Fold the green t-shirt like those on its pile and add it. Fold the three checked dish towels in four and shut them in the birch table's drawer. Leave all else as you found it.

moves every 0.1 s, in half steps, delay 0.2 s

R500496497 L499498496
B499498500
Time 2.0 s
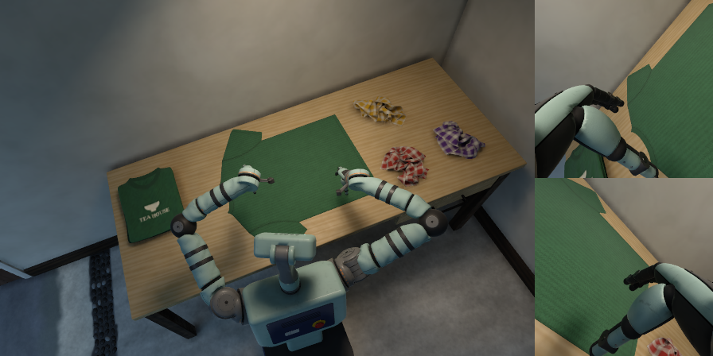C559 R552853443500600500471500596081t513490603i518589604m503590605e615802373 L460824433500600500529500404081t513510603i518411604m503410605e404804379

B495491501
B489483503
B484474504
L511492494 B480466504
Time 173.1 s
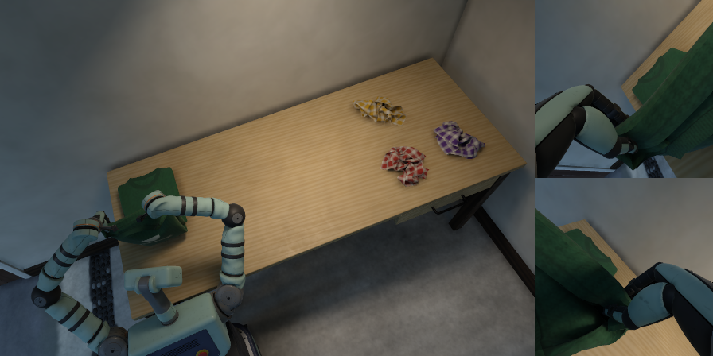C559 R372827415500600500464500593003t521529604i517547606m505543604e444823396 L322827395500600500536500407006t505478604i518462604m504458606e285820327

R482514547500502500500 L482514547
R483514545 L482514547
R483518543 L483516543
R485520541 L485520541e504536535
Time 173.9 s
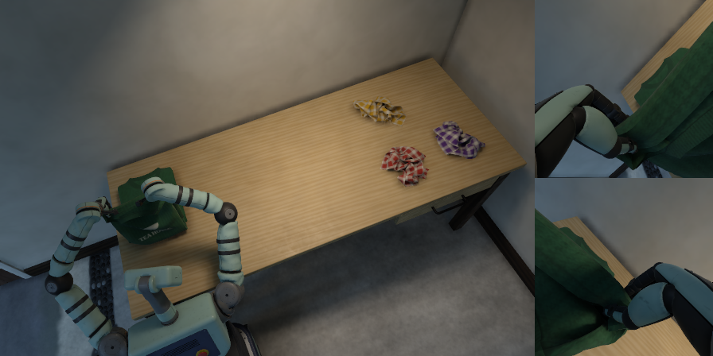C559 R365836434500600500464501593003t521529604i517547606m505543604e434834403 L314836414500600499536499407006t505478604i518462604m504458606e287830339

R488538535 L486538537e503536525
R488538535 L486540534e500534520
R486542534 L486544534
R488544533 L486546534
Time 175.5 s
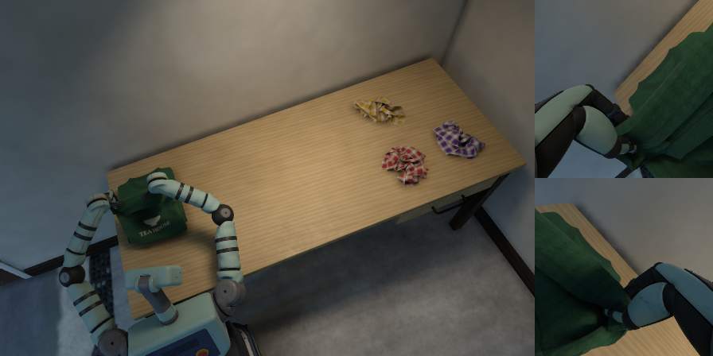C559 R358858452500600500464500593003t521529604i517547606m505543604e428849408 L307858433500600500536500407006t505478604i518462604m504458606e287843348

R494510514 L494510514
R489524531 L487524530
R488530538 L486532537
R489528534 L488528535
R492526531 L487526530
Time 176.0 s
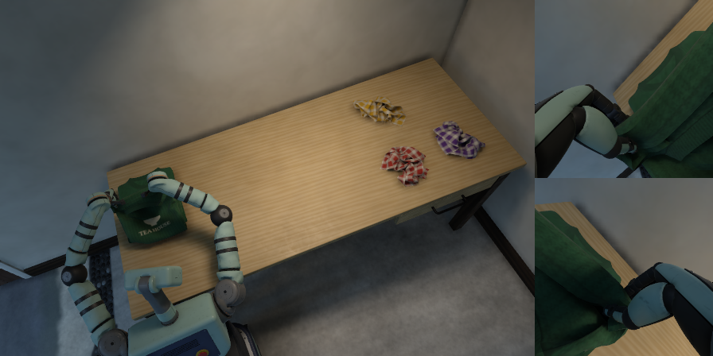C559 R356862456500600500464500593003t521529604i517547606m505543604e425852408 L305862437500600499536499407006t505478604i518462604m504458606e290846351

R490524530 L489526528
R490526530 L489526528
R489526528503500500500t497531485 L487526527504500501500
R490524527504500501500 L487524527
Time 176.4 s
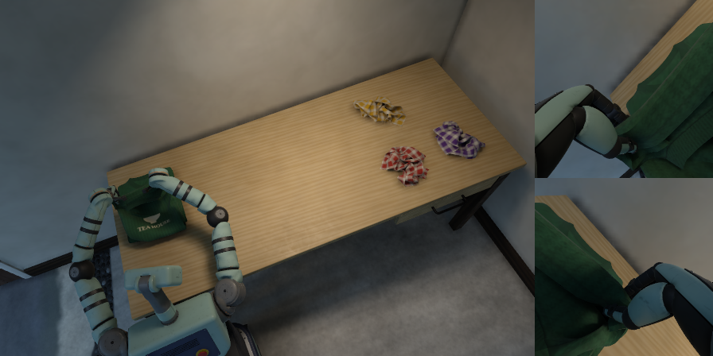C559 R353868464500600500464500593003t521529604i517547606m505543604e420855408 L303868445500600499536499407006t505478604i518462604m504458606e295849355

R490524524506500503500 L489524526504500501500
R493524524 L492524523506500503500
R493522521504500501500 L490524521506500503500
R493522521504500501500 L492522520504500501500
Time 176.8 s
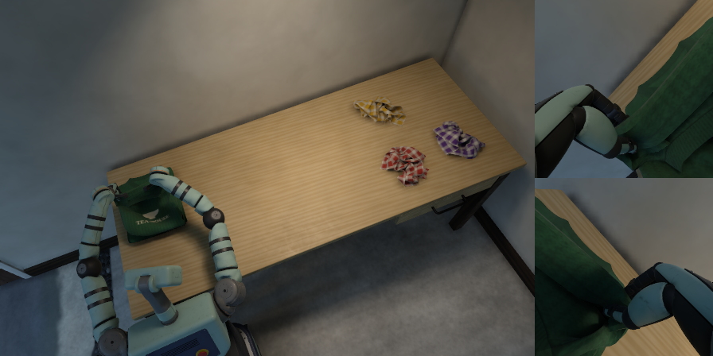C559 R351875471499600502464498593003t521529604i517547606m505543604e416858408 L300875452499600502536502407006t505478604i518462604m504458606e300852358

R494520517504500501500 L492520517504500501500
R497512509 L496512507
Rm500492496
hold
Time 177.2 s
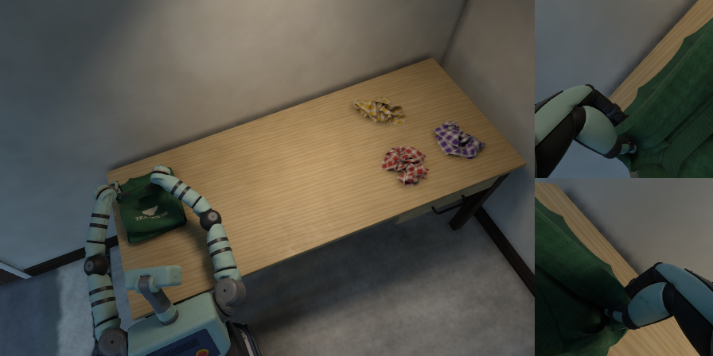C559 R349880476499600504464495593003t521529604i517547606m505543604e413859407 L298880457498600504535504407006t505478604i518462604m504458607e305854360

hold
hold
hold
R503496497
hold
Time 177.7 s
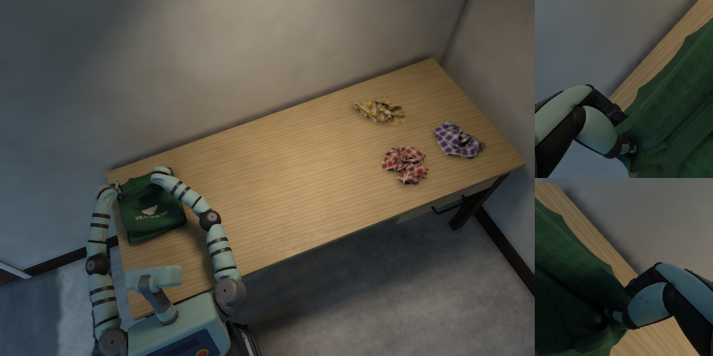C559 R349880476499600505464495593003t521529604i517547606m506543604e413859407 L298880457498600504536505407006t505478604i518462604m504458607e305854360

Ri498476488
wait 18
R504500496t496531485i497478489 L500500494t511464485i497518489m500513492
R504504496t494519492i498488494m498500498 L499504493t510475492i499507496m500503496
R503504497t492497499i499509499m498513500 L499506493t508496499i501484503m499490499
R503502497t492484500i500518500m499520501 L499504493t507510500i500473501m499477499
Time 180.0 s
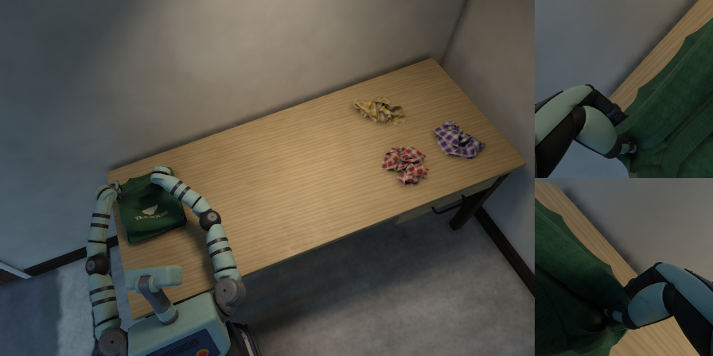C559 R349880476499600505464495593004t521529604i518546606m506543605e414860407 L298880457498600504536505407006t505478604i518461604m505457607e304855360

R504502496t493481500i501518499m499517500 L501504493t506514500m499479499
R504502496501500501500t495482499i501517498m499515500 L501502493t503514500i498481497m500483498
Rt496487499i500507499m499507500 L501500493t502510499i499493498m500494499
Rt497491499i500501500 L503498494503500500500t500503500i500498500m500499500
